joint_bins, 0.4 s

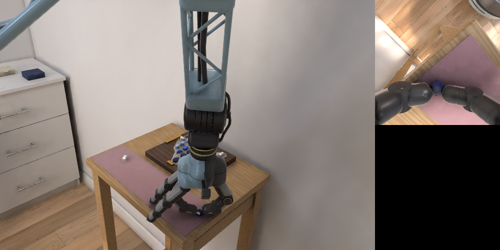R joints 32 47 27 116 -46 28 -97, 633 -94 893, 0 0 -100, -61 79 0, 11, tips 0 -19 158, 30 116 164, 0 15 160, -30 117 164. Torso joints 612. Camera 155 -405 1449, 70 53 -48, 61 -79 3

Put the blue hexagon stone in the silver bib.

123 127 140 113 136 148 120 15 128 128 128 128 127 128 128 128 128 128 127 129 128
